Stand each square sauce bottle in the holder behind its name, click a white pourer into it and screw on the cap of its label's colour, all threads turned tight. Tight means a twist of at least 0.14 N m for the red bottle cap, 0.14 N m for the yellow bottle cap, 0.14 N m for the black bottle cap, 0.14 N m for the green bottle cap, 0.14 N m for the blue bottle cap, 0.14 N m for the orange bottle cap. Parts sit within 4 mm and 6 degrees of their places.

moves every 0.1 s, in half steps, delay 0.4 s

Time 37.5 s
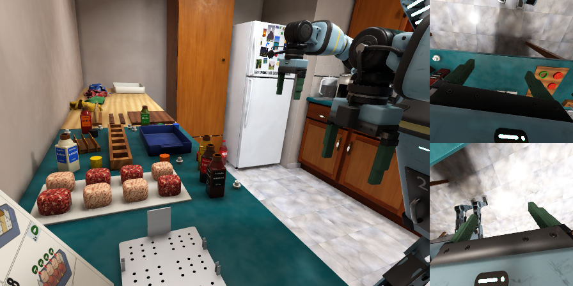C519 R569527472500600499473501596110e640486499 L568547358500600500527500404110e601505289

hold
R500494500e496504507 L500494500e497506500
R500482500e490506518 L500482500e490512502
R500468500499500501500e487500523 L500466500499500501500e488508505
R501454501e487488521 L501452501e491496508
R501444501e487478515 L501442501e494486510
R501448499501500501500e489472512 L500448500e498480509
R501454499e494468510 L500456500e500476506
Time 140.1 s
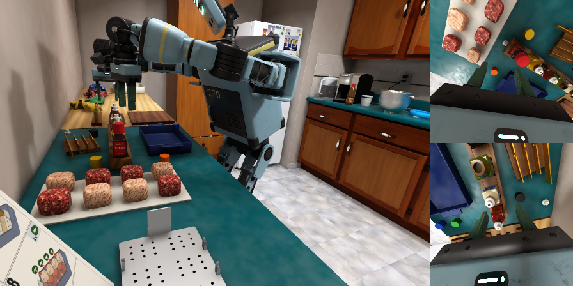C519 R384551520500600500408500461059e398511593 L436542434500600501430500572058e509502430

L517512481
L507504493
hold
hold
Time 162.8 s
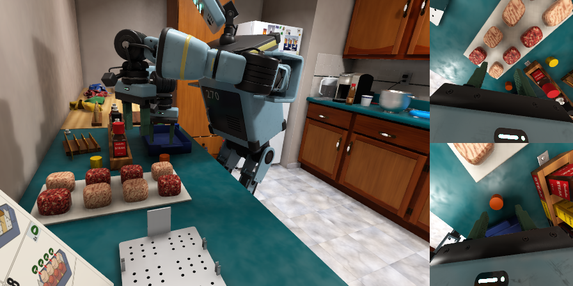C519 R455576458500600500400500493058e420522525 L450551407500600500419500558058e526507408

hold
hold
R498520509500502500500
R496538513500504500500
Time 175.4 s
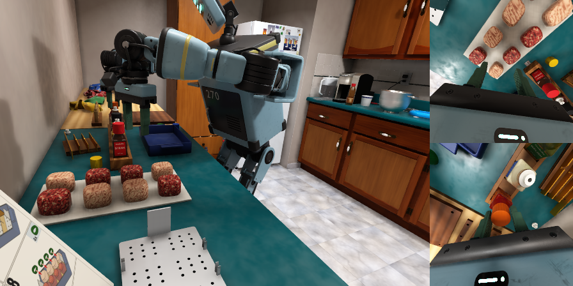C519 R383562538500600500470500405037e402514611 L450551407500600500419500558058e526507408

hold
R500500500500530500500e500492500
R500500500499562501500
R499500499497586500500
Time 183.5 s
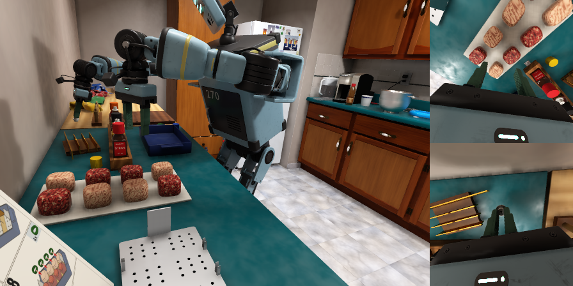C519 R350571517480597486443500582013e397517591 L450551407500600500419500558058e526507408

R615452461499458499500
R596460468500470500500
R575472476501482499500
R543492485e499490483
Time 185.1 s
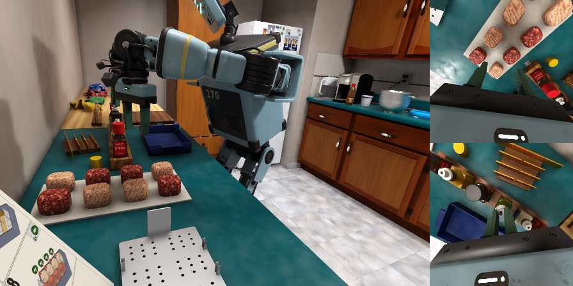C519 R399554502491597478407500537013e397510588 L450551407500600500419500558058e526507408

R500512500
R500512500
hold
hold
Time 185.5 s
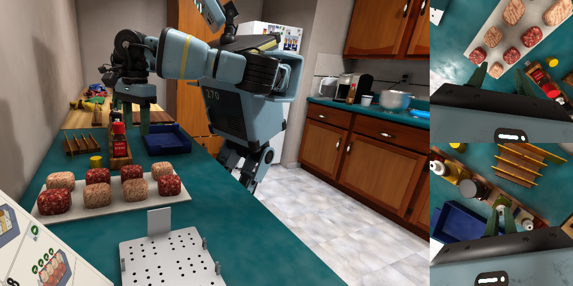C519 R399557503491597478407500537013e397512591 L450551407500600500419500558058e526507408

R500504500
R500498500
R501496501
hold
R501500501
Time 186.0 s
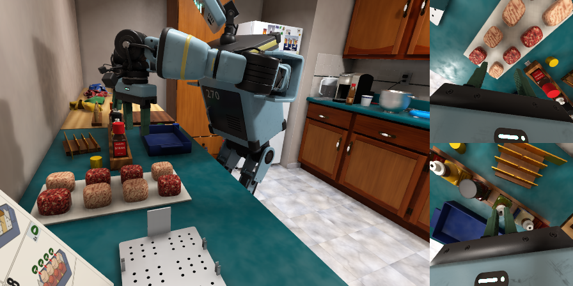C519 R399557503491597477407500537013e397512591 L450551407500600500419500558058e526507408

R500506500
R500510500
R500510500
hold
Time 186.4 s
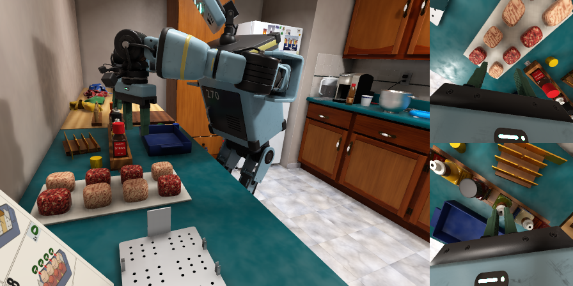C519 R399557504491597478407500537013e397512591 L450551407500600500419500558058e526507408

R500512500
hold
hold
R500504500
R500498500
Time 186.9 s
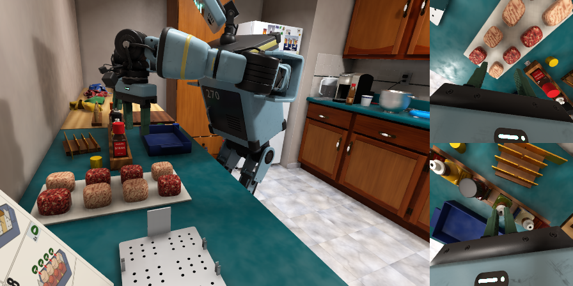C519 R399557504491597477407500537013e397513591 L450551407500600500419500558058e526507408

R500496500
R500496503
R500502503
R500506500
R500510500
R500510500
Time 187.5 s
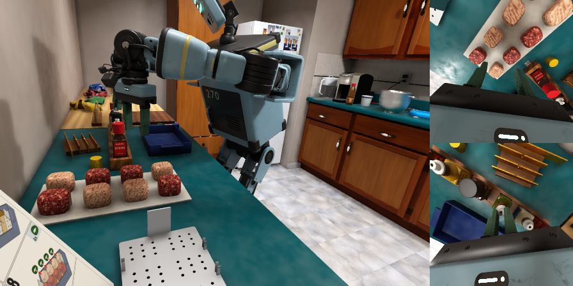C519 R399557504491597478407500537013e397512591 L450551407500600500419500558058e526507408

hold
R500512500
hold
hold
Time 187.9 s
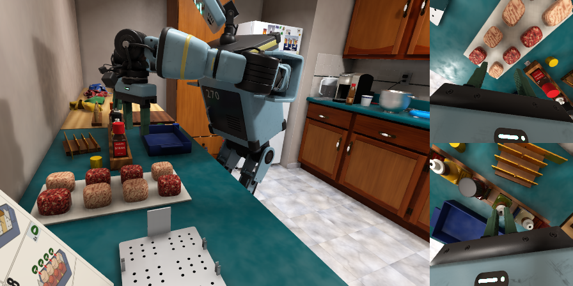C519 R399557504491597478407500537013e397513591 L450551407500600500419500558058e526506408

R500498500
R500484500
R500474497
R498476496
R497486495
R497494492
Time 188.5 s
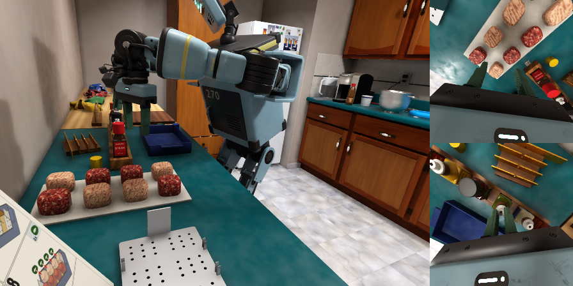C519 R399557504491597478407500537013e397513591 L450551407500600500419500558058e526507408

hold
R498500496
Re500492500
R500500500
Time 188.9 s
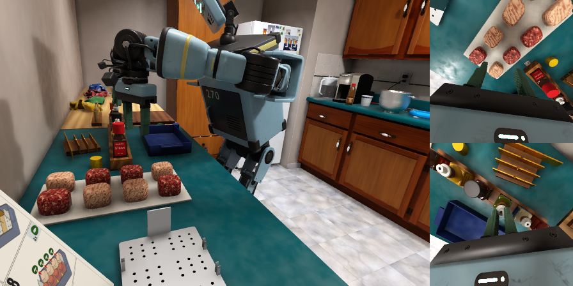C519 R399553503491597478407500537013e397511590 L450551407500600500419500558058e526507408

hold
hold
hold
R500508503497500500500
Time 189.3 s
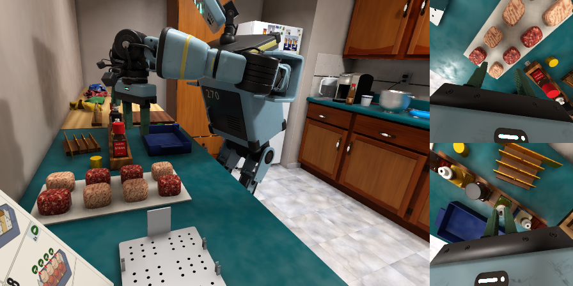C519 R399552502491597478407500537013e397510589 L450551407500600500419500558058e526507408

R502516504496500502500
R502520504
R500518503499500501500
R501516501
R500516500
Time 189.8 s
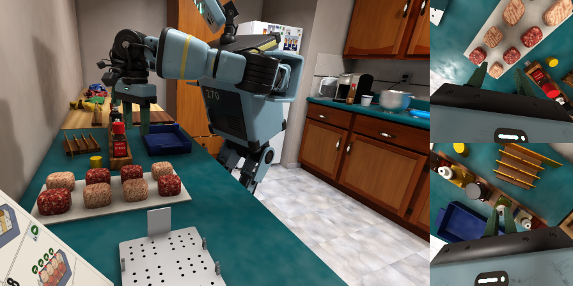C519 R399552502491597478407500537013e397510590 L450551407500600500419500558058e526507408

R500512500
R500508500
hold
hold
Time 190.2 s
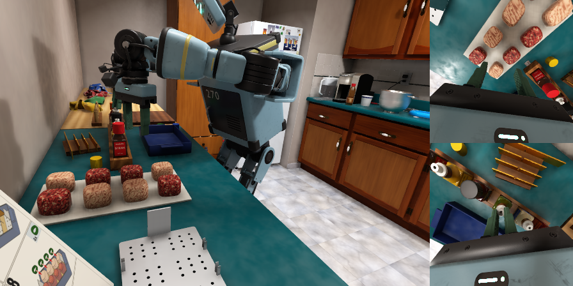C519 R399557503490597476407500537013e397512592 L450551407500600500419500558058e526507408

hold
R500516500
R500530500
R501536501
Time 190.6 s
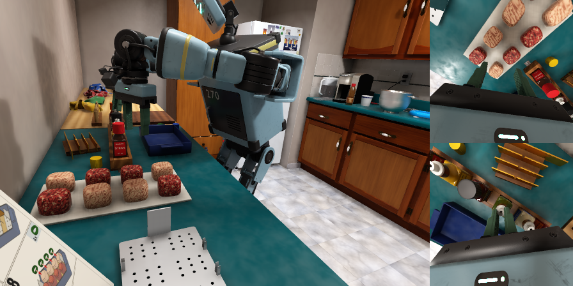C519 R399559503490597476407500537013e397513592 L450551407500600500419500558058e526507408

R501544501
R501544501
hold
hold
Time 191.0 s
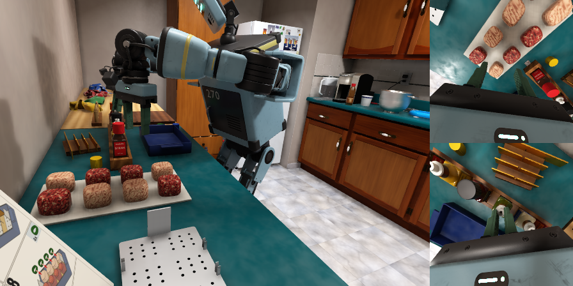C519 R399559503489596474407499538013e397513592 L450551408500600500419500558058e526506408

hold
R501520501
R501506501504498498515
R501504501
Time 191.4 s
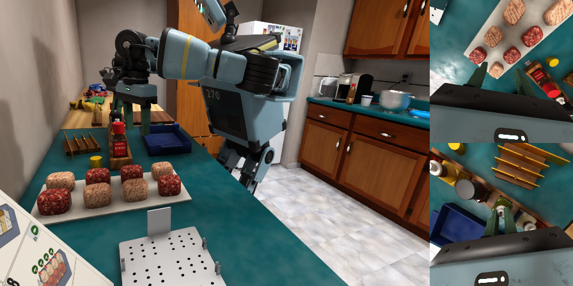C519 R399560503490596474407500538013e397514592 L450551408500600500419500558058e526507408

R500500500500500500500
hold
R500496500
R499486501
R499472504503496500500
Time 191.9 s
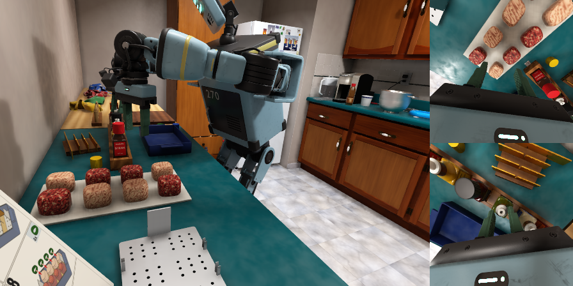C519 R399561503491597476407500537028e397515592 L450552407500600500419500558058e526507408

R502468515507472498500
R503474530515446498530
R502482537520430499500e500482508
R502488537521422500500e500482500
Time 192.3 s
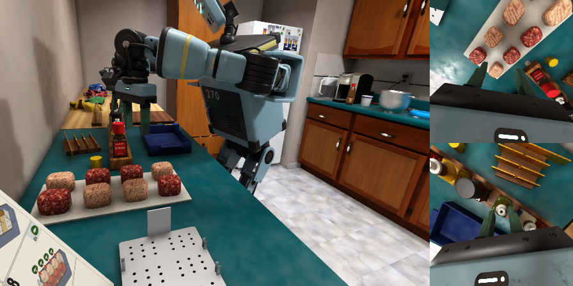C519 R399560503490596476407500537028e397514592 L450551407500600500419500558058e526507408

R501494538523418502500
R499494537523420504500
R498494533517432508500
R497494527513446506500
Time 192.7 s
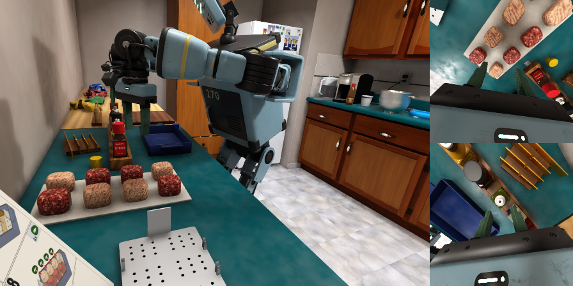C519 R399553508499598482400499504046e397511593 L450551407500600500419500558058e526507408

R498496520507468504500
R499498513503484503500
R499500507
R500500503
